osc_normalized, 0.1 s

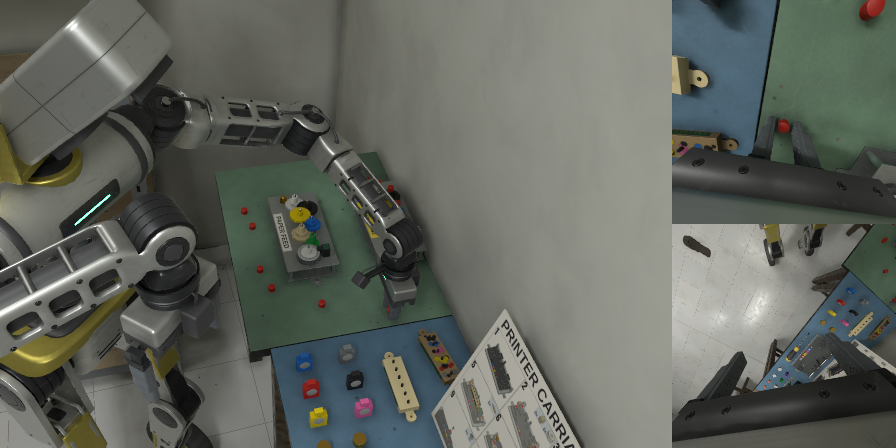R 379 -140 436, 0 0 -100, 0 100 0, 110. L 470 374 14, 0 0 -100, -67 74 0, 24. Base. Camera 733 -484 1129, -30 64 -70, 88 47 5

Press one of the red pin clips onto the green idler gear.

[0.000, 0.000, 0.000, 0.000, 0.000, 0.000, -1.00, 0.000, 0.000, 0.000, 0.000, 0.000, 0.000, 1.00, 0.000, 0.000, 0.000]
